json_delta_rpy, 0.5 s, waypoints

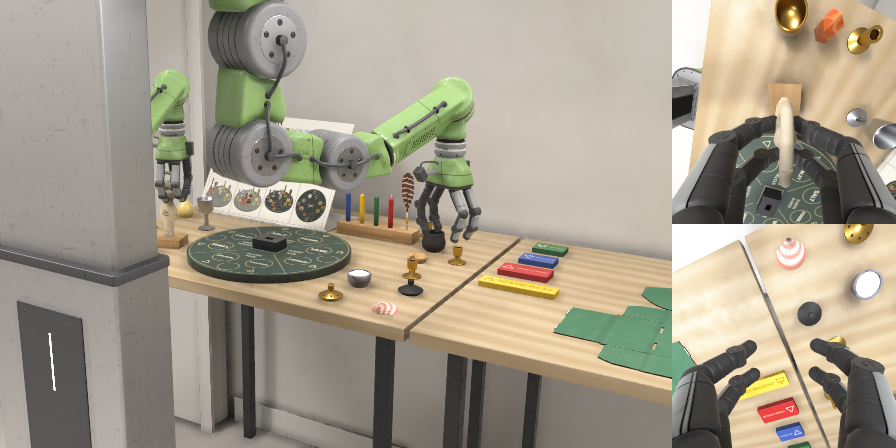R 506 -346 140, 0 0 -100, 34 94 0, 59, tips 18 -38 147, 18 37 147, -18 37 147, -18 -37 147. L 490 337 121, 0 0 -100, 94 33 0, 10, tips 18 14 146, 18 -13 145, -18 -5 142, -18 5 142. Base. Camera -902 -900 563, 84 48 -27, 50 -87 1

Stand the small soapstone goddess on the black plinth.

{"right": {"position": {"x": -0.2, "y": 0.0, "z": 0.2}, "thumb": {"thumb_x": 0.0, "thumb_y": -0.7, "thumb_z": 0.0}, "index": {"index_x": 0.0, "index_y": 0.4, "index_z": 0.0}, "middle": {"middle_x": 0.0, "middle_y": 0.4, "middle_z": 0.0}, "ring": {"ring_x": 0.0, "ring_y": -0.4, "ring_z": 0.0}}, "left": {"position": {"x": 5.7, "y": -27.6, "z": 53.6}, "rotation": {"roll": 0.0, "pitch": -0.1, "yaw": -0.4}, "grip": 0.00, "thumb": {"thumb_x": 0.0, "thumb_y": -20.2, "thumb_z": -10.6}, "index": {"index_x": 0.0, "index_y": 28.9, "index_z": -15.6}, "middle": {"middle_x": 0.0, "middle_y": 20.4, "middle_z": -11.8}, "ring": {"ring_x": 0.0, "ring_y": -20.5, "ring_z": -11.8}}, "base": {"forward": 0.4, "left": 0.4, "turn_left": 0.0}}
